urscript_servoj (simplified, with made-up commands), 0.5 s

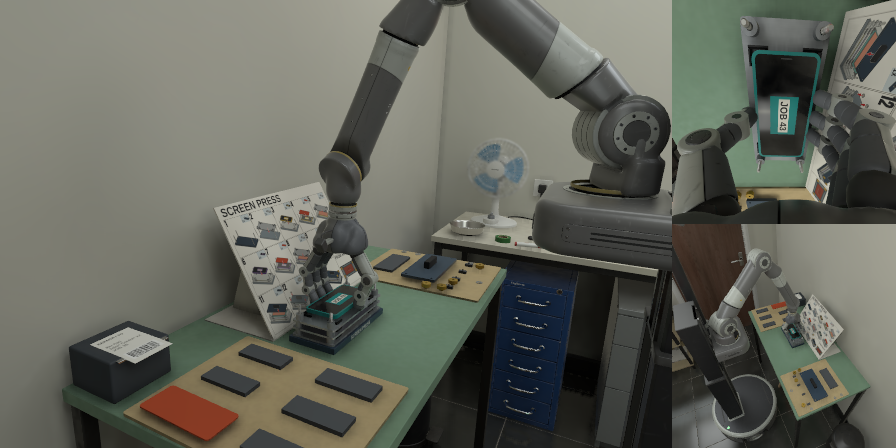R joints -22 44 -12 114 13 27 -9, 539 104 77, 2 0 -100, 100 -3 2, 70, tips 0 -48 175, 30 45 178, 0 45 178, -30 45 178. Torso joints 877. Base. Camera 89 968 481, 46 -85 -24, -88 -48 2
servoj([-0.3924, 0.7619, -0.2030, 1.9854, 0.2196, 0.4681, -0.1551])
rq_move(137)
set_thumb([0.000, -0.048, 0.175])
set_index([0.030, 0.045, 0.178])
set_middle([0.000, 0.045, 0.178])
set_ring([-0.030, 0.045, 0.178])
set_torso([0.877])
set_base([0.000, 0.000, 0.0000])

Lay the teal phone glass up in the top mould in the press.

servoj([-0.3885, 0.7677, -0.1985, 1.9866, 0.2248, 0.4584, -0.1549])
rq_move(134)
set_thumb([0.000, -0.050, 0.176])
set_index([0.030, 0.047, 0.178])
set_middle([0.000, 0.047, 0.178])
set_ring([-0.030, 0.047, 0.178])
